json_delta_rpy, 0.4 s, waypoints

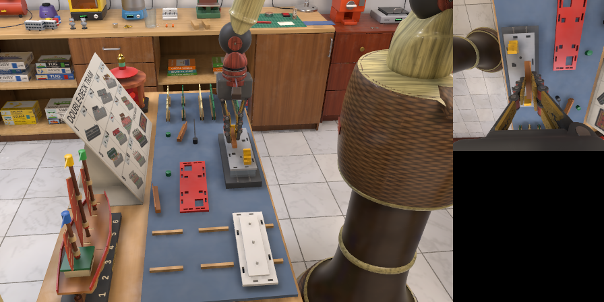R 504 76 107, 0 0 -100, 96 27 0, 13. Base. Camera 362 1057 711, 13 -82 -56, -99 -17 1

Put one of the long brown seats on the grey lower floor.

{"arm": {"position": {"x": 0.0, "y": 0.0, "z": -12.0}, "grip": 0.00}, "base": {"forward": 0.7, "left": -0.4, "turn_left": 0.0}}
